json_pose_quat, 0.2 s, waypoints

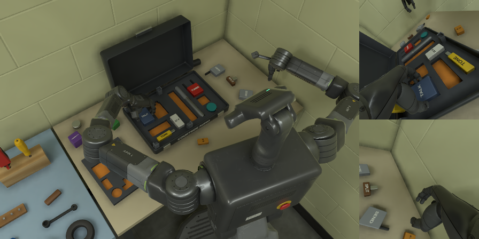R 502 -398 144, -1 0 -100, 77 -64 0, 44, tips 15 17 124, 24 76 125, 7 76 125, -10 40 66, -21 39 59. L 552 194 46, 0 0 -100, -26 97 0, 53, tips 15 -10 125, 24 -78 126, 7 -78 126, -10 -43 56, -22 -42 51. Base. Camera -319 355 1268, 53 -20 -82, -35 -94 0
{"right": {"position": [0.502, -0.398, 0.144], "rotation": [0.001, 0.906, 0.422, -0.004], "gripper": 0.044, "thumb": [0.015, 0.017, 0.124], "index": [0.024, 0.076, 0.125], "middle": [0.007, 0.076, 0.125], "ring": [-0.010, 0.040, 0.066], "little": [-0.021, 0.039, 0.059]}, "left": {"position": [0.552, 0.194, 0.046], "rotation": [0.000, 0.131, -0.991, 0.000], "gripper": 0.053, "thumb": [0.015, -0.010, 0.125], "index": [0.024, -0.078, 0.126], "middle": [0.007, -0.078, 0.126], "ring": [-0.010, -0.043, 0.056], "little": [-0.022, -0.042, 0.051]}, "base": [0.000, 0.000, 0.000]}

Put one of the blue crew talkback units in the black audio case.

{"right": {"rotation": [0.001, 0.905, 0.425, 0.000], "gripper": 0.043, "thumb": [0.015, 0.017, 0.125], "middle": [0.007, 0.077, 0.125], "ring": [-0.010, 0.040, 0.065]}, "left": {"position": [0.551, 0.194, 0.046], "rotation": [0.001, 0.128, -0.992, 0.000], "gripper": 0.056, "thumb": [0.015, -0.009, 0.125], "index": [0.024, -0.080, 0.126], "middle": [0.007, -0.080, 0.126], "ring": [-0.010, -0.042, 0.056], "little": [-0.021, -0.041, 0.052]}}
